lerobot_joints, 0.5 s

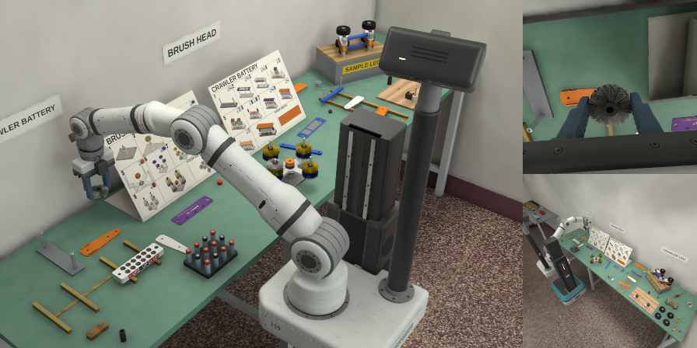R joints 82 52 58 0 70 10, 156 -692 137, 0 0 -100, -100 3 0, 50. Torso joints 416. Base. Camera 1033 581 1239, -64 -50 -58, -61 79 0
{"j1.pos": 82.1, "j2.pos": 51.5, "j3.pos": 58.3, "j4.pos": 0.2, "j5.pos": 70.0, "j6.pos": 9.6, "grip.pos": 46, "t1.pos": 416.2, "forward.pos": 0.0, "left.pos": 0.0, "turn_left.pos": 0.0}

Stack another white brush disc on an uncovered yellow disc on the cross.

{"j1.pos": 84.6, "j2.pos": 35.0, "j3.pos": 91.4, "j4.pos": -0.2, "j5.pos": 53.6, "j6.pos": 14.1, "grip.pos": 43, "t1.pos": 416.1, "forward.pos": 0.1, "left.pos": 0.0, "turn_left.pos": 0.0}
